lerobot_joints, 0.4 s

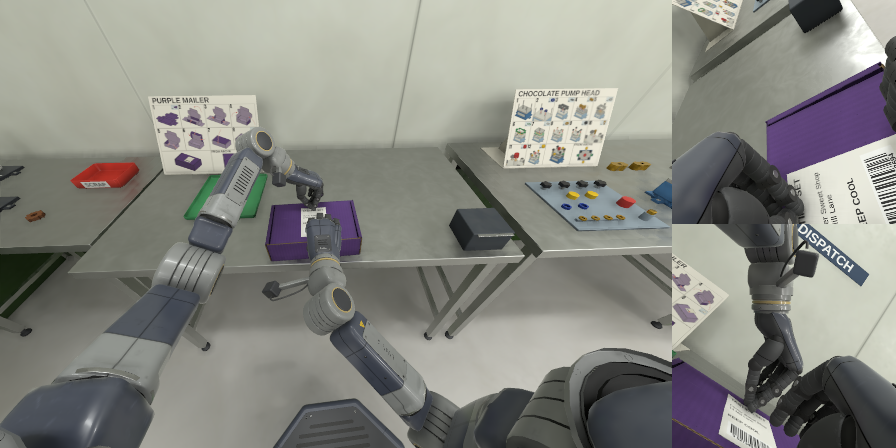R joints -29 11 -17 111 -57 -58 50, 513 3 906, 75 2 -67, 67 -2 75, 19, tips 16 27 124, 21 61 125, 4 61 125, -13 62 121, -27 64 109. L joints 1 73 -31 41 61 -86 -52, 641 11 889, 1 -1 -100, -27 96 -1, 0, tips 13 -44 121, 22 -49 125, 3 -50 125, -13 -51 122, -27 -52 109. Torso joints 465. Base. Head -6 45. Camera 114 -8 1329, 71 -7 -70, -10 -99 0
{"right_j1.pos": -29.5, "right_j2.pos": 11.0, "right_j3.pos": -16.5, "right_j4.pos": 110.7, "right_j5.pos": -56.7, "right_j6.pos": -57.8, "right_j7.pos": 49.7, "right_grip.pos": 20, "right_thumb_x.pos": 15.9, "right_thumb_y.pos": 27.2, "right_thumb_z.pos": 124.2, "right_index_x.pos": 21.3, "right_index_y.pos": 61.2, "right_index_z.pos": 125.0, "right_middle_x.pos": 3.7, "right_middle_y.pos": 61.1, "right_middle_z.pos": 125.0, "right_ring_x.pos": -12.5, "right_ring_y.pos": 61.8, "right_ring_z.pos": 121.3, "right_little_x.pos": -27.2, "right_little_y.pos": 64.0, "right_little_z.pos": 108.9, "left_j1.pos": 1.4, "left_j2.pos": 73.4, "left_j3.pos": -30.5, "left_j4.pos": 40.7, "left_j5.pos": 61.1, "left_j6.pos": -85.6, "left_j7.pos": -51.6, "left_grip.pos": 0, "left_thumb_x.pos": 12.6, "left_thumb_y.pos": -43.7, "left_thumb_z.pos": 121.3, "left_index_x.pos": 22.2, "left_index_y.pos": -48.5, "left_index_z.pos": 125.0, "left_middle_x.pos": 2.8, "left_middle_y.pos": -49.9, "left_middle_z.pos": 124.7, "left_ring_x.pos": -12.6, "left_ring_y.pos": -51.0, "left_ring_z.pos": 122.0, "left_little_x.pos": -27.0, "left_little_y.pos": -52.5, "left_little_z.pos": 109.2, "t1.pos": 465.1, "forward.pos": 0.0, "left.pos": 0.0, "turn_left.pos": 0.0, "pan.pos": -5.8, "tilt.pos": 44.6}

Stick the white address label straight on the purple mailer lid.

{"right_j1.pos": -21.8, "right_j2.pos": 5.0, "right_j3.pos": -11.4, "right_j4.pos": 123.5, "right_j5.pos": -42.8, "right_j6.pos": -53.5, "right_j7.pos": 34.6, "right_grip.pos": 15, "right_thumb_x.pos": 15.2, "right_thumb_y.pos": 30.4, "right_thumb_z.pos": 123.7, "right_index_x.pos": 21.3, "right_index_y.pos": 63.5, "right_index_z.pos": 125.1, "right_middle_x.pos": 3.7, "right_middle_y.pos": 64.1, "right_middle_z.pos": 125.0, "right_ring_x.pos": -12.6, "right_ring_y.pos": 65.5, "right_ring_z.pos": 121.3, "right_little_x.pos": -27.2, "right_little_y.pos": 67.6, "right_little_z.pos": 108.9, "left_j1.pos": 5.3, "left_j2.pos": 64.7, "left_j3.pos": -31.4, "left_j4.pos": 59.1, "left_j5.pos": 59.3, "left_j6.pos": -90.2, "left_j7.pos": -43.3, "left_grip.pos": 0, "left_thumb_x.pos": 13.4, "left_thumb_y.pos": -42.7, "left_thumb_z.pos": 121.6, "left_index_x.pos": 22.7, "left_index_y.pos": -50.3, "left_index_z.pos": 125.6, "left_middle_x.pos": 2.7, "left_middle_y.pos": -50.8, "left_middle_z.pos": 125.6, "left_ring_x.pos": -12.6, "left_ring_y.pos": -50.9, "left_ring_z.pos": 122.0, "left_little_x.pos": -27.1, "left_little_y.pos": -52.4, "left_little_z.pos": 109.2, "t1.pos": 464.8, "forward.pos": 0.0, "left.pos": 0.0, "turn_left.pos": 0.0, "pan.pos": -5.7, "tilt.pos": 44.6}
